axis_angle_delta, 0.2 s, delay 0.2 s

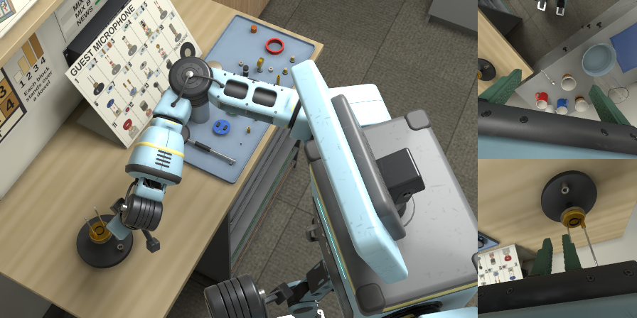R 527 -263 162, 33 -40 -86, 78 63 0, 17. L 337 145 454, 0 0 -100, 0 100 0, 110. Base. Camera 388 359 1464, -12 -48 -87, -97 24 1

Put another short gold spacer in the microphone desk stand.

right position: -10.0 -6.9 -1.2; rotation: 0.57 0.34 -0.75 23.4; gripper: 2.6
left position: 0.0 -0.1 0.0; rotation: 0.93 -0.33 -0.18 0.1
base: 0.0 0.0 0.0
